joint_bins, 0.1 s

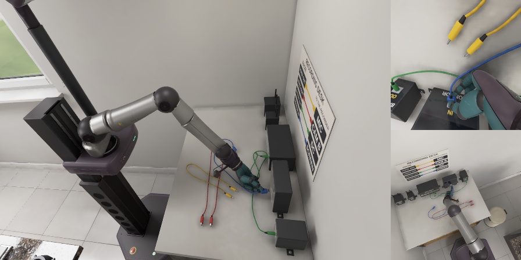R joints -11 76 -5 73 -107 27 -35, 742 -40 41, 85 -53 -7, -4 7 -100, 2, tips 15 34 124, 16 55 126, 6 45 63, -10 43 56, -22 42 51. Torso joints 806. Base. Camera 693 -554 911, -24 70 -68, 97 16 -18

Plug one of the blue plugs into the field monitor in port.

128 129 128 126 130 128 126 0 128 128 128 128 128 128 128 128 128 128 128 128 128 128 128 128 128 128 128
